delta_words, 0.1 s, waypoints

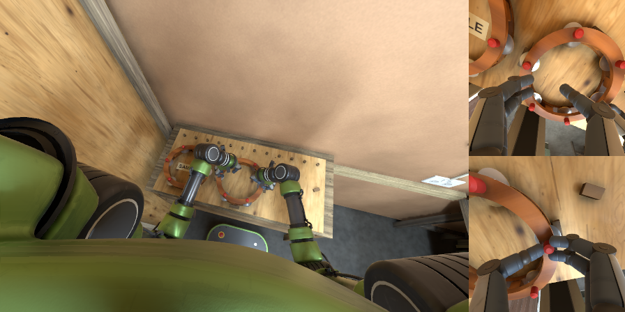R 135 882 279, 0 100 0, 91 0 -41, 5, tips 0 -12 130, 12 12 131, -12 9 131. L -31 823 321, 0 100 0, 98 0 17, 40, tips 0 29 145, 12 -28 146, -12 -28 146. Base. Camera 941, 0 90 44, 100 0 0

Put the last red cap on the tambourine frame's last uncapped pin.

R up 1 away 1 open 13t500493500i500507500m500509500 L right 0 tipaway 0 open 1t500501500i500499500m500500500 B500500500
